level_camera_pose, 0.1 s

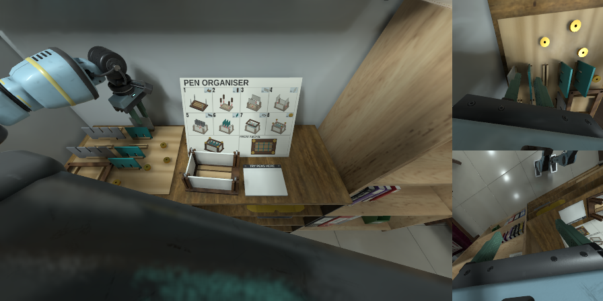R 366 182 56, 0 100 0, -97 0 26, 110. L -331 411 466, 0 100 4, -30 4 -95, 28. Base. Head 15 53. Camera 542, 0 80 60, 100 0 0
R592546264500600500403500526110 L417603367500600504470504405028 B500500500 E500500

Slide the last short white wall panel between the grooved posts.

L411603372500600505485505401028
